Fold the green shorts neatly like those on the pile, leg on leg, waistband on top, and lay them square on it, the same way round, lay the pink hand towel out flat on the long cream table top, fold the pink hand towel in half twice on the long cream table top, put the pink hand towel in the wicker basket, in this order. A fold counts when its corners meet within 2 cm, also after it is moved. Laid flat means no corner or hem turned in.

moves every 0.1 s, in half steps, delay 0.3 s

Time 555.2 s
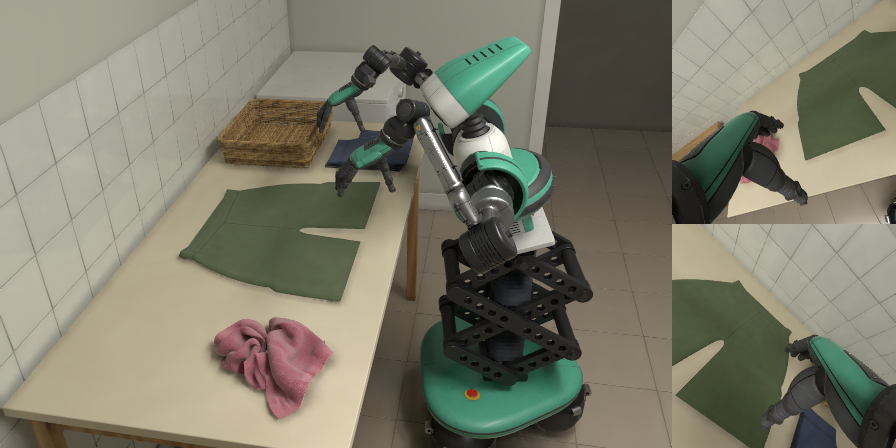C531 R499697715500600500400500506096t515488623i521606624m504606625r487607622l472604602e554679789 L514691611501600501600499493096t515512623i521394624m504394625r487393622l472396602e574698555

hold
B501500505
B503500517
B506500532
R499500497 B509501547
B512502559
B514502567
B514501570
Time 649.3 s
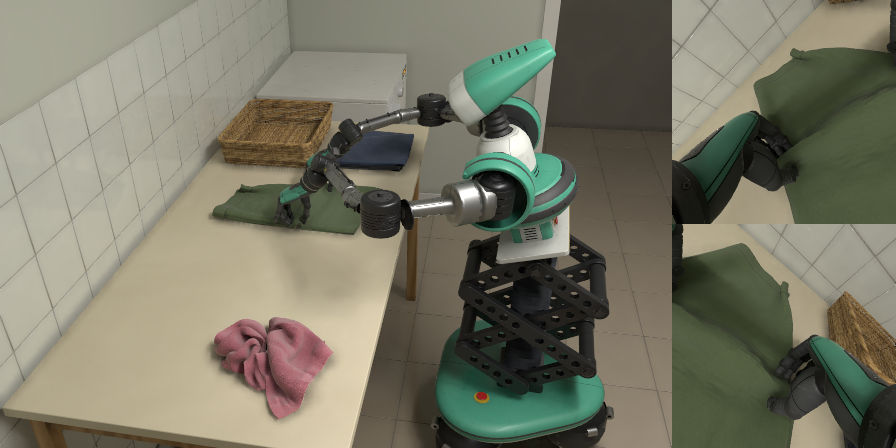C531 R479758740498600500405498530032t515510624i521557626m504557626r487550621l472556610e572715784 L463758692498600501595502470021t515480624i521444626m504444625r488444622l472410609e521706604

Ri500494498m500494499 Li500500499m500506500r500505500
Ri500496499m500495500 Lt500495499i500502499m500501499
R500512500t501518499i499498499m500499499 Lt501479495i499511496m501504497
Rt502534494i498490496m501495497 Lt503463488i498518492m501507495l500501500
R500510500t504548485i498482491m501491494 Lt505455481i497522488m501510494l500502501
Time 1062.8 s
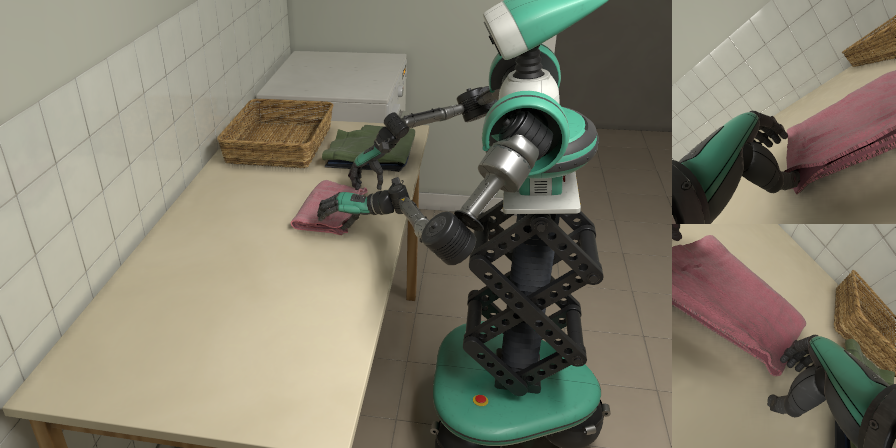C531 R518755734509600498404509526054t515512625i521582625m504581625r487581622l473584610e606710780 L492752680448582523581556484054t515488625i521419625m504419625r487418622l472416610e558710582

L495502492
Ri499501500 L496502494
L496500494
Ri499501499 L495500492
hold
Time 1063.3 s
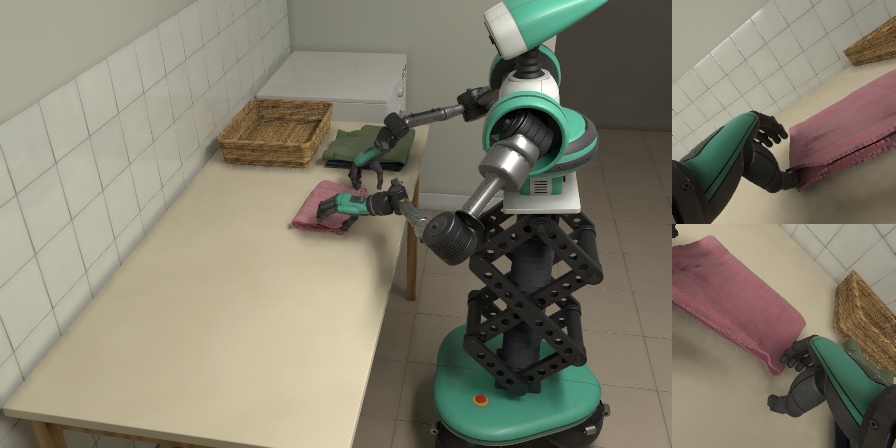C531 R518755734509600498404509526054t515512625i521581626m504581625r487581622l473584610e606710780 L492753678448582523582556484054t516488625i521419625m504419625r487418622l472416610e558710581

L497502497
Lt497502499
L497502497
hold
Ri500500501
hold
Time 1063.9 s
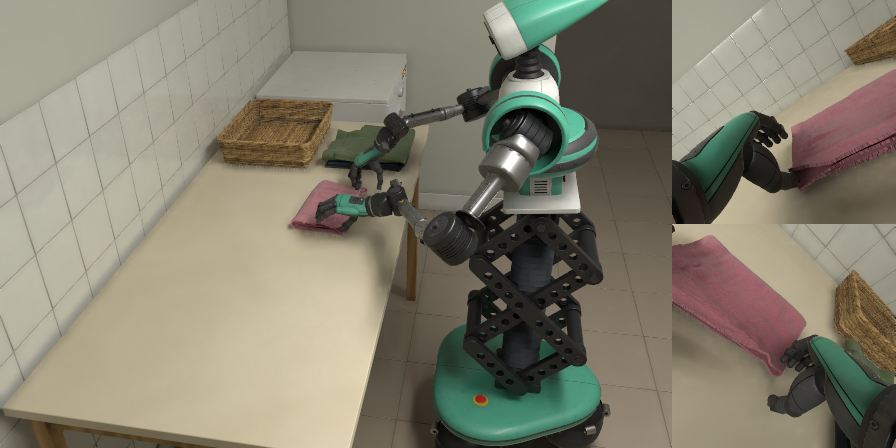C531 R518755734509600498404509526054t515512625i521582625m504581625r487581622l473584610e606710780 L491752677448582523581556484054t515488625i521419625m504419625r487418622l472416610e559709580

Lt498501500
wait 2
L500498500
Ri500501500 L500496500
L500494500
L503492499t499500501
L507492498t500500501
L511494498t501499500
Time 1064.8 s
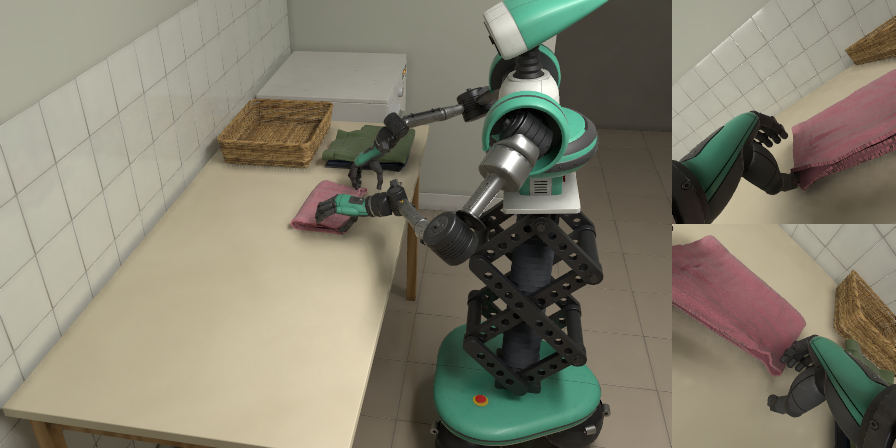C531 R518755734509600498404509526054t515512625i521581626m504581625r487581622l473584610e606710780 L491752676448582523581556484055t514488624i521419625m504419625r487418622l472416610e559709580

L512496496500498500500t502499500
L514498497
L514500497
L515500495
L515498495
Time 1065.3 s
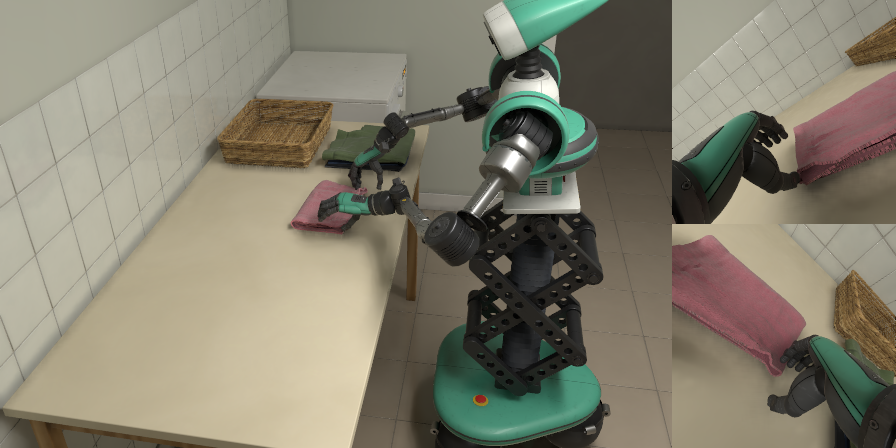C531 R518755734509600498404509526054t515512625i521581626m504581625r487581622l473584610e606710780 L493751675448582523581556484054t514488624i521419625m504419625r487418622l472416610e559709578

Ri500501499 L512498496
L512498496e498492493
L514498497
Ri499501500 L512496496
Ri499501501 L512498496
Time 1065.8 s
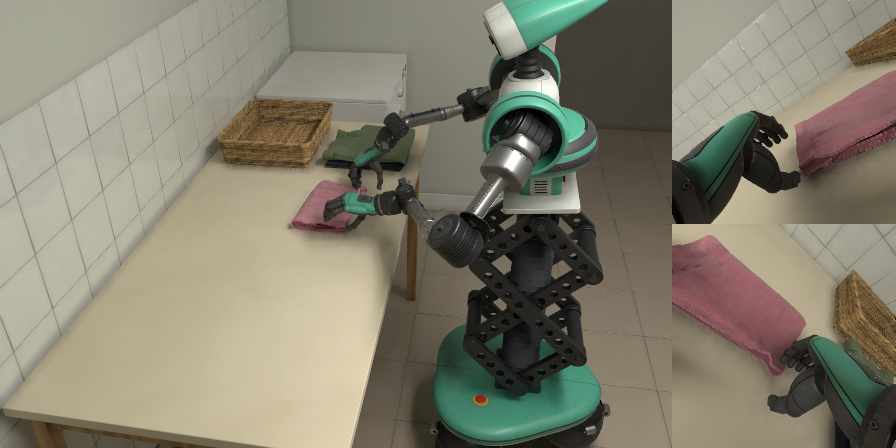C531 R518755734509600498404509526054t515512625i521581625m504581625r487581622l473584610e606710780 L497750674448582523581556485054t515488625i521419625m504419625r487418622l472416610e561709576

L514496497
L512494496
L510494495
L510496497
L507498498
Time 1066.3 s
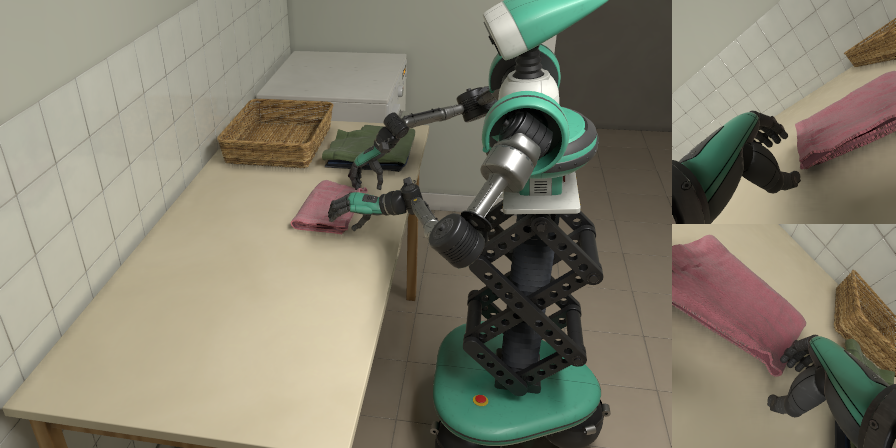C531 R518755734509600498404509526054t515512625i521581625m504581625r487581622l473584610e606710780 L501749673448582523582556485054t515488625i521419625m504419625r487418622l472416610e562707575

L503498499
hold
hold
hold
hold
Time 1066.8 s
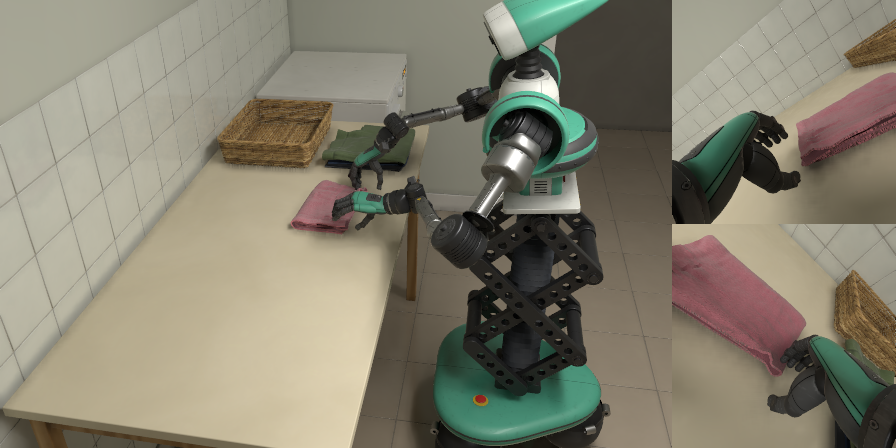C531 R518755734509600498404509526054t515512625i521581625m504581625r487581622l473584610e606710780 L503748672448582523582556485054t515488625i521419625m504419625r487418622l472416610e562707573

hold
R501500503i500501501 L500498500499502497500
R501496503 L501494503498502493500
R499492502 L499492504497500490500
R499488502i500501500 L498490506498500489500
R500484500 L497488507497502484500
R500480500i500500499 L496488509496504482500
R500480500 L498490512497504480500
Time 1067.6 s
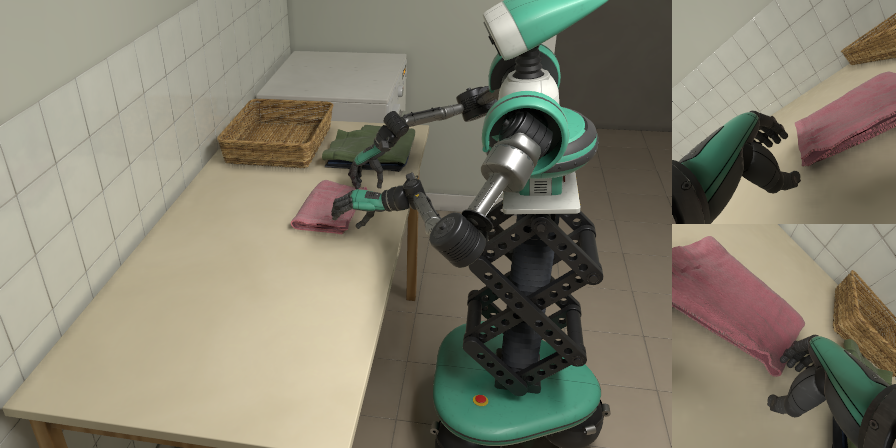C531 R518754734509600498404509526054t515512625i521582626m504581625r487581622l473584610e606710780 L503747673452585522584551483054t515488625i521419625m504419625r487418622l472416610e562706573

R500484500 L498492512497502480500
R498488499498500499500 L496496509496502482500
R498492499496500500500 L496498509496502482500
R499494497493500502500 L495498509497502480500
R497494497493500502500 L495498509497502480500e480486514
